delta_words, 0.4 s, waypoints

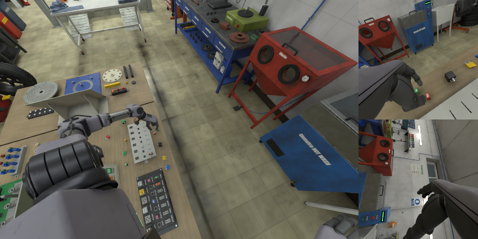R 507 494 -139, 95 30 -3, 19 -52 84, 96, tips 15 -12 123, 26 105 124, 5 106 125, -16 106 122, -40 102 103. L -201 844 389, -2 95 -31, -96 -10 -25, 12, tips 15 -28 124, 22 -66 125, 5 -43 74, -11 -40 66, -27 -38 59. Base. Camera 1763, 0 87 49, 100 0 0

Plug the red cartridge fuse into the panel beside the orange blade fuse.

R right 0 tipaway 0t500500500r500500500 L left 5 up 1 away 2 ccw 14 tipright 1 open 1t500500500i500500500m500499499r500500499l500500500 B500500500
